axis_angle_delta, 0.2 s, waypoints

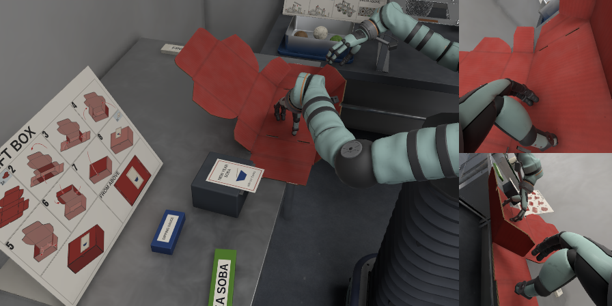R 415 -392 872, 46 19 -87, 55 70 45, 50, tips 13 8 105, 18 71 106, 4 70 105. L 511 -113 814, 1 -1 -100, -65 76 -1, 59, tips 12 -3 104, 17 -72 105, 3 -76 105. Base. Camera 384 840 1556, 22 -71 -67, -96 -29 -1

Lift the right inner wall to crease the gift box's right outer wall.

right position: -0.5 -1.2 -2.8; rotation: 0.13 -0.63 -0.77 7.8; gripper: 5.0; thumb: 0.0 0.0 0.0; index: 0.0 0.0 0.0; middle: 0.0 0.0 0.0
left position: 0.0 0.1 -1.1; rotation: 0.91 0.36 0.23 0.7; gripper: 6.0; thumb: 0.1 0.0 0.0; index: 0.0 -0.4 0.0; middle: 0.0 -0.1 0.0
base: 0.0 0.0 0.0
